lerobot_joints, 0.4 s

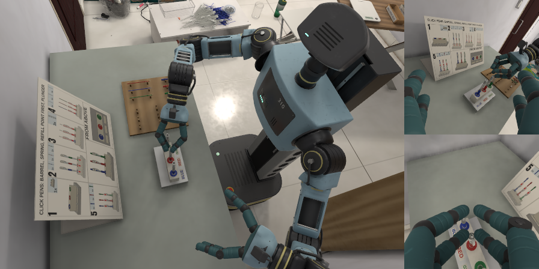R joints 66 26 -52 109 -107 68 -87, 490 68 194, 30 73 -61, 93 -38 0, 4, tips 18 -10 131, 19 10 130, -19 11 131, -19 -11 131. L joints 21 45 37 117 -77 93 -91, 434 321 306, 61 -73 -30, -66 -68 32, 112, tips 19 66 131, 19 -66 131, -19 -66 131, -19 66 131. Torso joints 538. Base. Camera 556 362 875, -23 -41 -88, -96 27 12
{"right_j1.pos": 66.4, "right_j2.pos": 26.3, "right_j3.pos": -52.5, "right_j4.pos": 108.7, "right_j5.pos": -107.2, "right_j6.pos": 68.3, "right_j7.pos": -86.5, "right_grip.pos": 4, "right_thumb_x.pos": 18.4, "right_thumb_y.pos": -10.3, "right_thumb_z.pos": 130.5, "right_index_x.pos": 18.6, "right_index_y.pos": 10.2, "right_index_z.pos": 130.5, "right_middle_x.pos": -18.6, "right_middle_y.pos": 10.9, "right_middle_z.pos": 130.8, "right_ring_x.pos": -18.6, "right_ring_y.pos": -11.0, "right_ring_z.pos": 130.6, "left_j1.pos": 20.8, "left_j2.pos": 45.1, "left_j3.pos": 36.9, "left_j4.pos": 117.2, "left_j5.pos": -77.4, "left_j6.pos": 93.1, "left_j7.pos": -91.4, "left_grip.pos": 100, "left_thumb_x.pos": 18.6, "left_thumb_y.pos": 66.1, "left_thumb_z.pos": 131.0, "left_index_x.pos": 18.6, "left_index_y.pos": -66.1, "left_index_z.pos": 131.0, "left_middle_x.pos": -18.6, "left_middle_y.pos": -66.1, "left_middle_z.pos": 131.0, "left_ring_x.pos": -18.6, "left_ring_y.pos": 66.1, "left_ring_z.pos": 131.0, "t1.pos": 538.5, "forward.pos": 0.0, "left.pos": 0.0, "turn_left.pos": 0.0}

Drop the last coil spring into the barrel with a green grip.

{"right_j1.pos": 65.7, "right_j2.pos": 34.0, "right_j3.pos": -47.2, "right_j4.pos": 115.0, "right_j5.pos": -100.9, "right_j6.pos": 71.2, "right_j7.pos": -87.2, "right_grip.pos": 13, "right_thumb_x.pos": 18.3, "right_thumb_y.pos": -14.6, "right_thumb_z.pos": 130.5, "right_index_x.pos": 18.6, "right_index_y.pos": 15.6, "right_index_z.pos": 130.5, "right_middle_x.pos": -18.6, "right_middle_y.pos": 14.9, "right_middle_z.pos": 131.0, "right_ring_x.pos": -18.6, "right_ring_y.pos": -16.0, "right_ring_z.pos": 130.9, "left_j1.pos": 20.8, "left_j2.pos": 45.2, "left_j3.pos": 36.9, "left_j4.pos": 117.3, "left_j5.pos": -77.4, "left_j6.pos": 93.1, "left_j7.pos": -91.3, "left_grip.pos": 100, "left_thumb_x.pos": 18.6, "left_thumb_y.pos": 66.1, "left_thumb_z.pos": 131.0, "left_index_x.pos": 18.6, "left_index_y.pos": -66.2, "left_index_z.pos": 131.0, "left_middle_x.pos": -18.6, "left_middle_y.pos": -66.2, "left_middle_z.pos": 131.0, "left_ring_x.pos": -18.6, "left_ring_y.pos": 66.2, "left_ring_z.pos": 131.0, "t1.pos": 538.4, "forward.pos": 0.0, "left.pos": 0.0, "turn_left.pos": 0.0}
